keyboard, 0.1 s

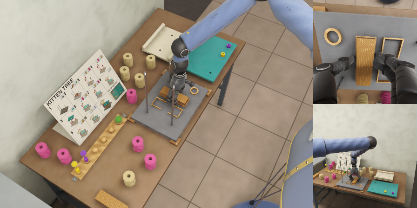R 99 1435 1037, -2 100 0, -52 -1 -85, 60, tips 0 -42 176, 15 40 178, -15 40 178. Base. Camera 1501, -1 83 56, 100 1 0

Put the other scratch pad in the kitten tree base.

> r17 z7 thumb 0 -2 0 index 0 2 0 middle 0 2 0
